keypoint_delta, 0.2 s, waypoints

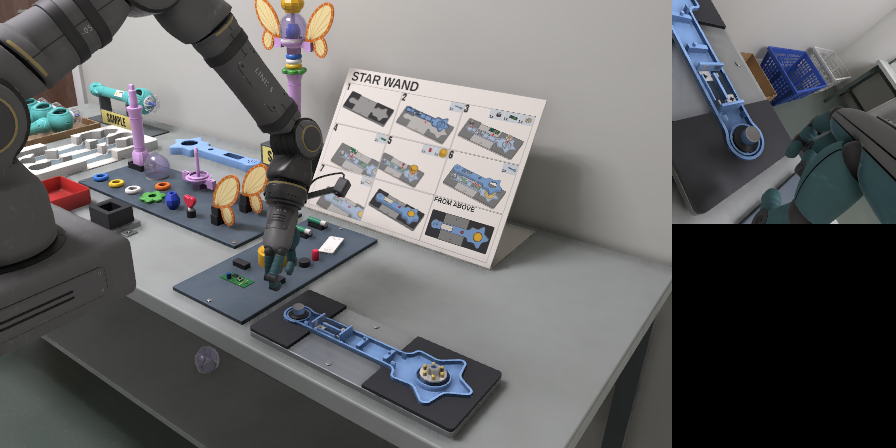R -77 486 825, 1 100 0, -29 0 -96, 21, tips 13 16 91, 14 63 92, 5 37 62. Base. Camera 527, 0 43 90, 100 0 0

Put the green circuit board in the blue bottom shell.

R455497541506501497493501503t500500500i500500500m500500499 B500500500
